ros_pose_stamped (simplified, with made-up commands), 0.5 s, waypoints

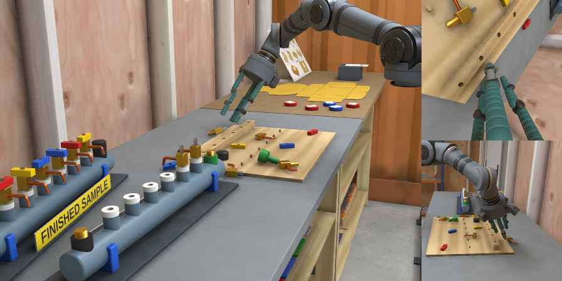R 723 -210 63, 39 46 -80, -14 89 44, 40. Base. Camera 178 1186 397, 39 -88 -27, -92 -40 -2
pose: {position: {x: 0.7234, y: -0.2104, z: 0.0635}, orientation: {x: -0.021, y: 0.949, z: 0.237, w: 0.209}}
gripper: {position: 0.0398}
base: {forward: 0.0000, left: 0.0000, turn_left: 0.000}

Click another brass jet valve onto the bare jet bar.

pose: {position: {x: 0.7319, y: -0.2131, z: 0.0591}, orientation: {x: -0.007, y: 0.942, z: 0.251, w: 0.223}}
base: {forward: 0.0000, left: 0.0001, turn_left: 0.000}
